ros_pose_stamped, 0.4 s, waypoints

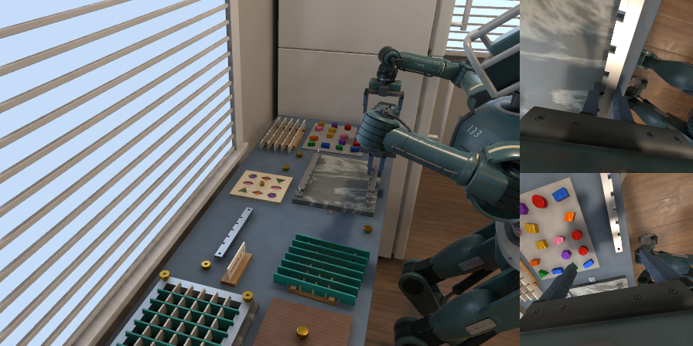R 373 -429 156, 0 -1 -100, -100 2 0, 110. L 355 -122 69, 4 1 -100, -100 -2 -4, 22. Base. Camera 298 1168 799, 29 -81 -51, -95 -32 -1
right_pose: {position: {x: 0.3725, y: -0.4286, z: 0.1562}, orientation: {x: 0.701, y: -0.713, z: 0.003, w: 0.003}}
right_gripper: {position: 0.1100}
left_pose: {position: {x: 0.3547, y: -0.1216, z: 0.0695}, orientation: {x: -0.712, y: 0.702, z: -0.014, w: 0.017}}
left_gripper: {position: 0.0217}
base: {forward: 0.0000, left: 0.0000, turn_left: 0.000}

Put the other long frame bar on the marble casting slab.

right_pose: {position: {x: 0.3725, y: -0.4284, z: 0.1562}, orientation: {x: 0.702, y: -0.712, z: 0.002, w: 0.003}}
left_pose: {position: {x: 0.3542, y: -0.1222, z: 0.0615}, orientation: {x: -0.709, y: 0.705, z: -0.014, w: 0.017}}
left_gripper: {position: 0.0097}
base: {forward: 0.0002, left: 0.0000, turn_left: 0.000}
